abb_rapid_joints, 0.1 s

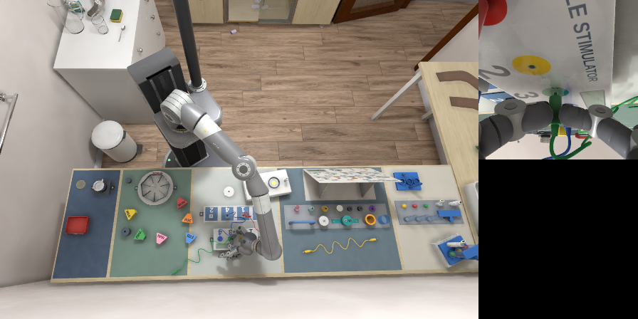R joints -20 99 -63 41 3 110 5, 632 -110 846, -53 -43 -73, 61 -80 3, 5, tips 0 -17 159, 30 93 177, 0 11 161, -30 94 176. Torso joints 899. Base. Camera 673 -141 2279, -25 21 -94, 57 82 3
MoveAbsJ [-20.2,99.3,-62.6,41.5,3.3,110.4,5.4], vmax, fine, tool0;
g_MoveTo 4.7;
Set_thumb [0.0,-17.3,159.0];
Set_index [30.3,93.4,176.7];
Set_middle [0.0,10.7,160.9];
Set_ring [-30.3,94.3,176.4];
Set_torso [898.6];
Set_base [0.0,0.0,0.0];

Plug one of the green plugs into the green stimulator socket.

MoveAbsJ [-19.7,100.1,-62.4,40.2,3.5,110.4,6.0], vmax, fine, tool0;
g_MoveTo 0.0;
Set_thumb [0.0,-2.2,148.9];
Set_index [30.3,93.5,176.5];
Set_middle [0.0,-12.3,144.9];
Set_ring [-30.3,93.7,177.2];
